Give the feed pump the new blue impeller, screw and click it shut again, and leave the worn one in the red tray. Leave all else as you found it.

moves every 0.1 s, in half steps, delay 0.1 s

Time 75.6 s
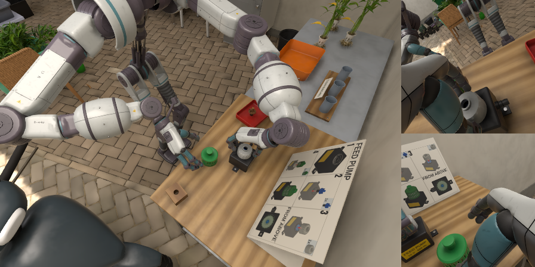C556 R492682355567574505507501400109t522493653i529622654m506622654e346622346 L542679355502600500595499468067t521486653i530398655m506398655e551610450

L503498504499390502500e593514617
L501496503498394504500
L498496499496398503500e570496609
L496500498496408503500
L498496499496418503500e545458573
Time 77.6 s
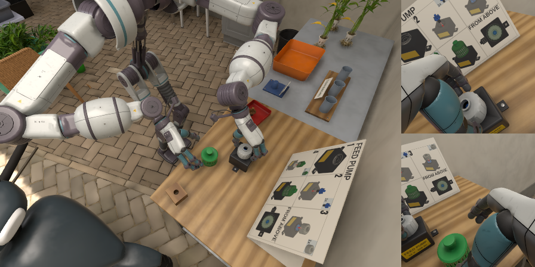C556 R492682355567574505507500400109t522493653i529622654m506622654e347622346 L543679355498600499409499542066t522485653i530398655m506398655e569613474

L500504500504390497500
L498500499504392497500e430504404
L497502501505392498500e431472405
L499498502505390498500e430468411
L498500504505414498500e445472433
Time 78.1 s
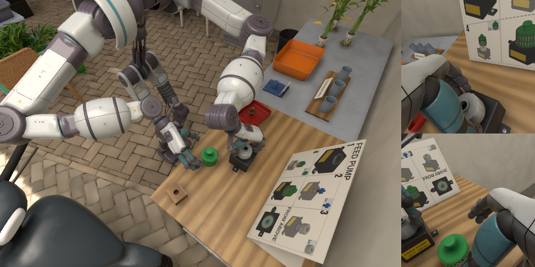C556 R492682355567574505507500400109t522493653i529622654m506622654e347622346 L543679354499600498411498454066t522485653i530398655m506398655e552613451

L499498502504458497500
hold
L501500503
L500498500502500501500
hold
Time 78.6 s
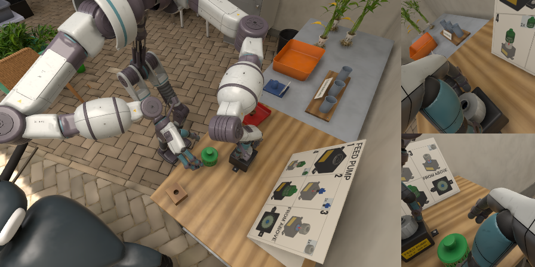C556 R492682355567574505507500400109t522493653i529622654m506622654e347622346 L543679355500600499422500438066t522485653i530398655m506398655e548611446

hold
hold
R511510501t500504500i500497500m500498500 L499502502t500498500i499502500m500502500
R520524504t500507500i500494500m500495500 L499504502t500495500i499505500m500505500
R532540504t499507500i500494500m500495500 Li500505500m500506500
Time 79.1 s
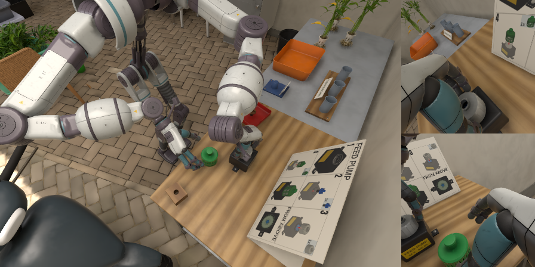C556 R494684356567574505507500400102t522497653i529619654m506620654e348626346 L543679355500600500422500438063t522483653i530400655m506401655e548611446

R539548503498500499500t499507500i500494500m500495500 Lt500496500i500505500m500506500
R538544505t500507500i500494500m500495500 Lt500496500i500505500m500506500
R532534504t500506500i500494500m500495500 Lt500501500i500505500m500506500
R524524502t500506500i500494500m500495500 Lt500496500m500502499
R515516502t500506500i500494500m500495500 L500500500500508500500t501481497i500511498m500506498
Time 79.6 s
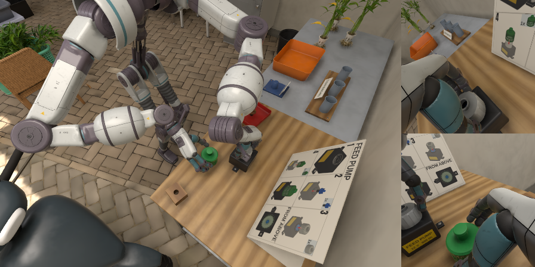C556 R503694356567574505508500400083t521507653i529609654m506612654e355643350 L543679355500600500422500438054t521481653i530406655m506407655e548611446

R507510499t500505500i501494500m500495500 L499500497500546500500t503468493i500518496m500509497e529478525
Rt500505500i501494500m500495500 L501500498500586500500t503465492i500521495m500511497
Rt500505500i500494500m500495500 L500498500499604502500t504464491i499524494m500514496e568452567
Rt500505500i500495500m500495500 L502498501499608502500
Rt500499500i499500500m500495500 L502498501499610502500e568458583
